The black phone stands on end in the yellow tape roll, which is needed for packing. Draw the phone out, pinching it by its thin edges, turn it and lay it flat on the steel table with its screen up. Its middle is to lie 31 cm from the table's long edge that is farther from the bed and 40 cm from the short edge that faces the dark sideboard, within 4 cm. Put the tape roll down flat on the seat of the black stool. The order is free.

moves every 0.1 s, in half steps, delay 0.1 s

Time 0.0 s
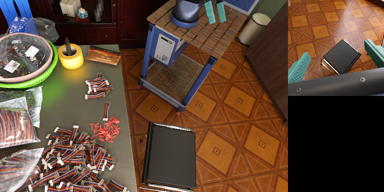C557 R585596401537561430432466435110e597494543

hold
R492502501502502500500
R478506504504508497500
R452516507509516494500
R423524512514526489500
R391534518520536486500
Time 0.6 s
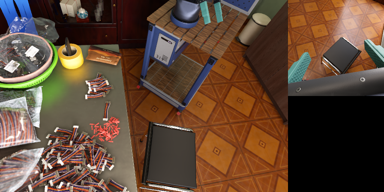C557 R580598402534562429427470438110e597494542

R368542522523544484500
R356548524527550483500
R350550525529552481500
R350550527529552481500
R348550527529552481500
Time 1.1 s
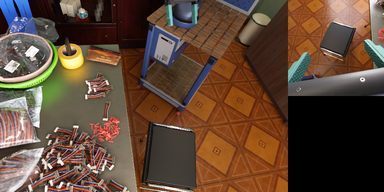C557 R550608406519572433407491464110e594494534

R351550529529552482500
R348548527529552482500
R351548529529552481500
R351550529529552481500
R351550529529552481500
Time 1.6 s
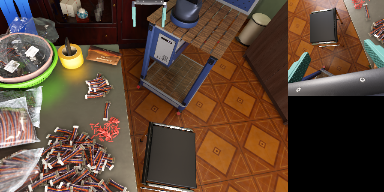C557 R517619413507584446401510503110e584495519

R349550529529552482500
R349550529529552482500
R351550531529552481500
R353548533529552481500
R353548533529552481500
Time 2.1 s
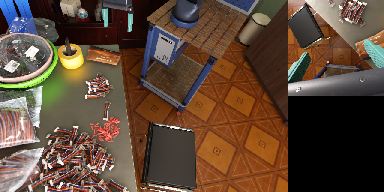C557 R480631420502594466415520548110e564502494

R355546530529552482500
R357548530529552482500
R359546530529552482500
R357546530529552481500
R357546530529550481500
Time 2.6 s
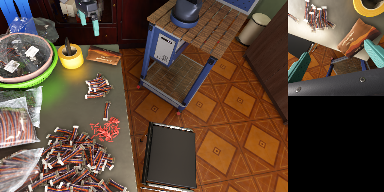C557 R448641426507599486444515581110e544518471

R359546530529550481500
R373542529525546483500e401614422
R392536524522540486500e425618412
R414528520518532489500e451624399
R437522509513524494500e470614404
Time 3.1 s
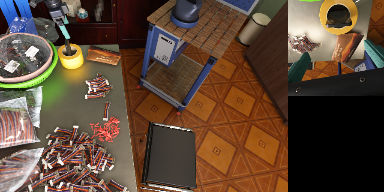C557 R423649432517598500474505596110e526538456

R455514508509516496500e483590428
R476506504e491552461
hold
hold
R500500500500500500500
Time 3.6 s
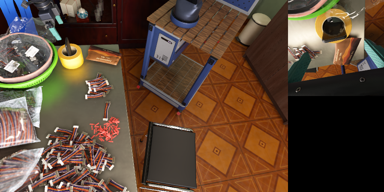C557 R415652433520598504483500599110e522555442

hold
R500502500500500498500
R502508500501500494500
R504522499502500487489e477530494
R508540499504500475500e459558489
R510558498506500464481e443584486
R510568498507500460500e433600490
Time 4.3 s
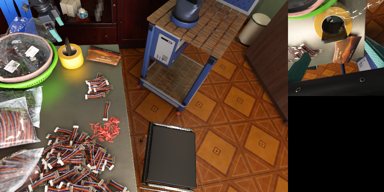C557 R416656433530595505483500599110e516564440

R510568498507500460480e435600491
R508560499505500471500e450584495
R506550499502500479500e465562496
R504534499
R502522500
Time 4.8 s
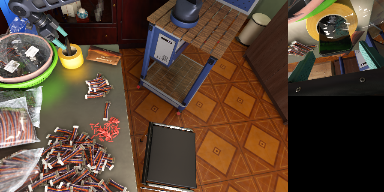C557 R418670432552585509483500599090e505581439

hold
hold
R500500500500500500460
R500500500500500500460
R500500500500500500460
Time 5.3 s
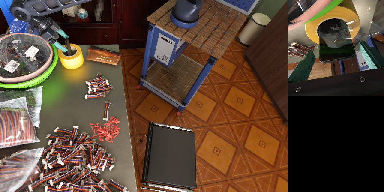C557 R418672433552585509483500599090e505581439

hold
R500498500500500500460
R500498500500500500490
R500498500500500500490
R500490500500500500490
R500476500
R500448500
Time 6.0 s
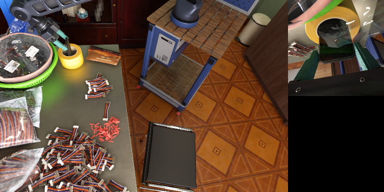C557 R418671433552585509483500599071e505581439

R498420500e515470503
R498398500e517466503
R500390500e519464503
R502404500e515468505
R502428500e511478504
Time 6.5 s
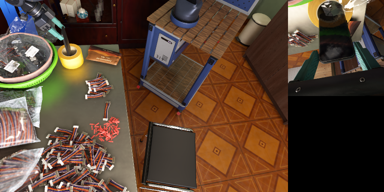C557 R418651433552585509483500599071e509573440

R500456500
R500478500
hold
R500498500
hold
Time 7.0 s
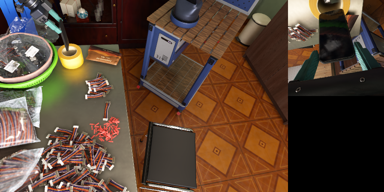C557 R418645433552585509483500599071e509572441

hold
R503500495498498502500
R508500488497496509500
R518502474491492518500
R527502460483486529500
R539502444475478541500
R546504431470474550500
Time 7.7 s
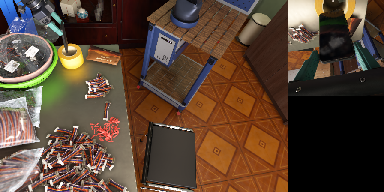C557 R420646429544590506478504598071e516567438

R549502424469472554500
R551502424469472554500
R547506422469472554500e621422496
R540516420467474553500e604434504
R529538413467474553500
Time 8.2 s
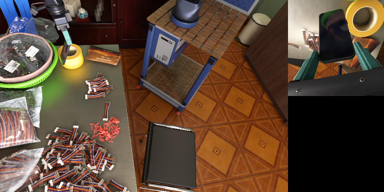C557 R432648411502599487453513587071e549545434

R516560410467474553500
R506576411470474550500
R498580419474478545500
R494580424475480541500e462500517
R494576432478482538500e452510513
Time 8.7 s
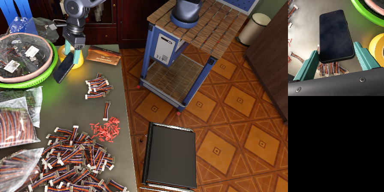C557 R434662392472588462433510573071e551540437

R495572438480484534500e457526498
R494572444483484529500e474548470
R491580449485486527500e489578439
R488594453486488525500e499604417
R484600466489492518500e496610421
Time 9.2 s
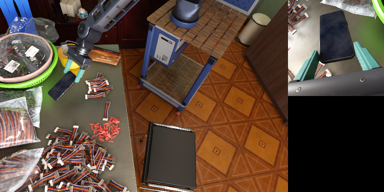C557 R433679379458573447423502564071e546552429

R482596481e489600437
R488580492
R494564499
R498548500
R500540502
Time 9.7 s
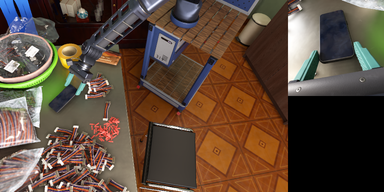C557 R431696375455568443421500562071e544567420

R500528502
R500518502500500500517
R500512500
hold
hold
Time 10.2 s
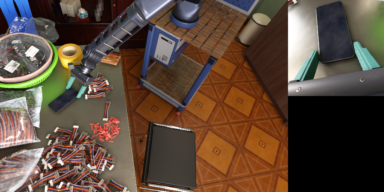C557 R431702376455568442421500561071e543572418

hold
hold
hold
hold
R504490499
R505474505
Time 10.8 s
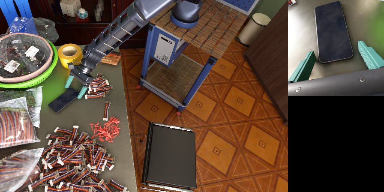C557 R431702376455568442421500562088e543571418

R504446524500502500500
R500426545500504500497
R498412567500508500500e516420542
R495410582500510500500e516418546
R495420598500512500500e512426547
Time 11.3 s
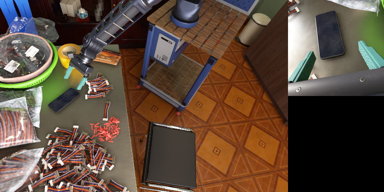C557 R431687386453568444424500565085e546557425

R494436611500512500486e507434548
R493456621502512500500e499448541
R494470625502514500492e496460535
R494480623500514500500e493470530
R497484616500514500500e491476528
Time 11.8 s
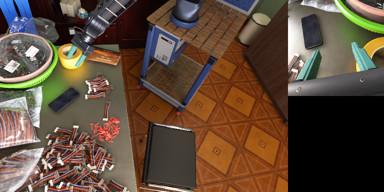C557 R430677410448568449430500571063e546547433

R496488592500510500500e490480522
R498492565e493486516
R498496533500504500500
hold
R500498502
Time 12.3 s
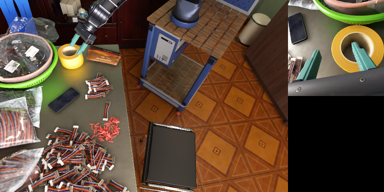C557 R429675426445568452434500575063e545543437

hold
R500500500
hold
R495506495
R490514492500500500497
R483528485
R478540482
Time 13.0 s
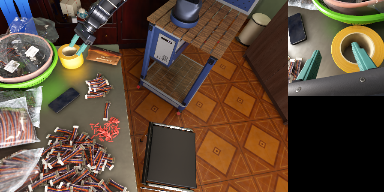C557 R427677425445568452435500576062e543545436

R478548482
R481550487
R488548490
R495544495
R497532496
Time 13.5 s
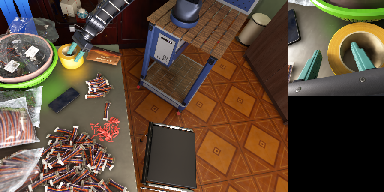C557 R424688422445568452435500576060e538555431

R498522498e496522487
R500512498e499514492
R500504500e501506496
Re500502498
R500500500500500500460
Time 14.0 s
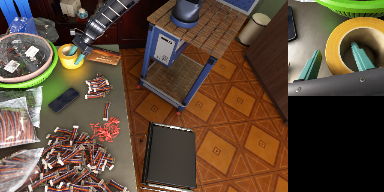C557 R423691422444568452435500576060e537558429

R500500500500500500460
R500500500500500500460
hold
R500500500500500500461
hold
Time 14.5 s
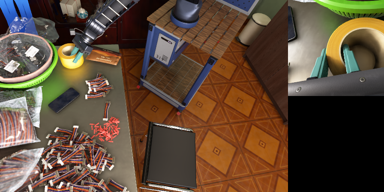C557 R423691422445568452435500576028e537558429

R502500500
R507498503
R513496506
R516486507500500500500
R513476506
R509458504
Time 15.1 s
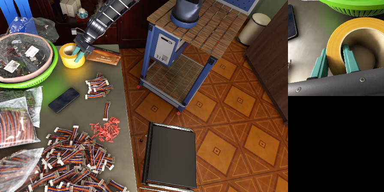C557 R426689422445568452434501576028e539556430

R509450504
R516448507
R522454508
R519470507e523476506
hold
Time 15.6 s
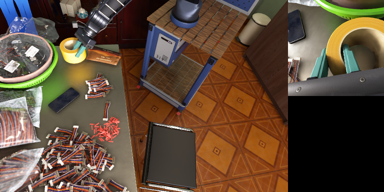C557 R429680424445568452434501575028e543547435

hold
hold
R500496502502500502500
hold
hold
R513496492500496502500
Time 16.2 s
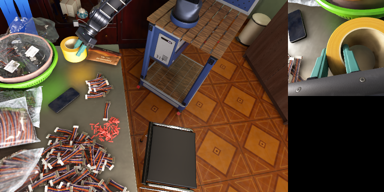C557 R429679424445568452434500575028e544547435

R529496481500492502500
R560492463500486502500
R588490446502480502500
R613488431502474502500e568472494
R628488422502468502500e576472494
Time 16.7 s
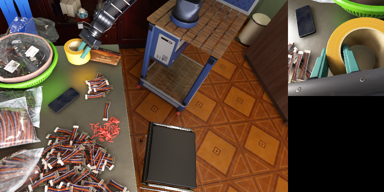C557 R438679419448568448429500570028e549544434

R638488418500466500500e579470498
R641486414500464500500e578470502
R643490413500466502500e576472503
R643492413502464502500e576476503
R645498413502464502500e571482499
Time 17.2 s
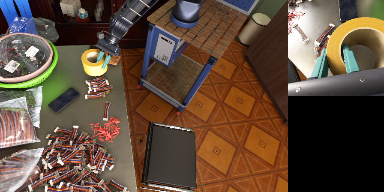C557 R471676399464568436412499548028e570536434

R643502413500462502500e567488498
R643508413500462502500e564496493
R643512415500462502500e561502489
R643516415500462500500e559504487
R640516418500464502500e555508488
